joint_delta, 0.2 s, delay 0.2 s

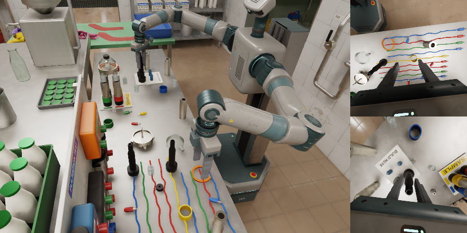R joints 101 51 -101 92 -83 87 -94, 642 -354 135, 0 0 -100, 71 71 0, 41. L joints 103 77 -82 87 92 -111 14, 513 626 249, 0 0 -100, -7 100 0, 68. Torso joints 599. Base. Camera 717 1108 888, -17 -75 -64, -98 19 4

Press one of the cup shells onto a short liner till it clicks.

R580476541502561594515500 L446561486443465565642500 B500500500
